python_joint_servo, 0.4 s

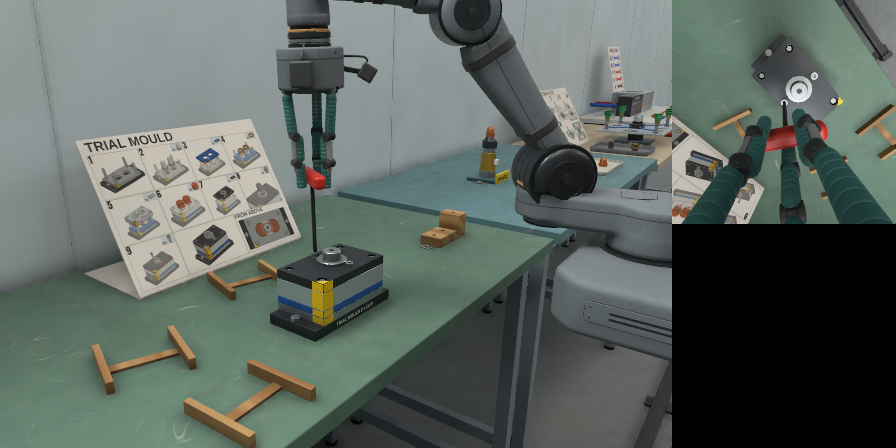R joints -11 -30 26 60 -40 117 -88, 502 282 221, -1 -2 -100, -100 0 1, 29. Torso joints 696. Base. Camera -65 922 411, 60 -74 -30, -77 -63 -1
arm.servo_j([-0.201, -0.519, 0.461, 1.040, -0.695, 2.047, -1.542])
arm.gripper.move(0.029)
torso.move(0.696)
base.move(0.000, 0.000, 0.000)

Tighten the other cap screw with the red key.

arm.servo_j([-0.236, -0.463, 0.440, 1.079, -0.654, 2.010, -0.690])
arm.gripper.move(0.020)
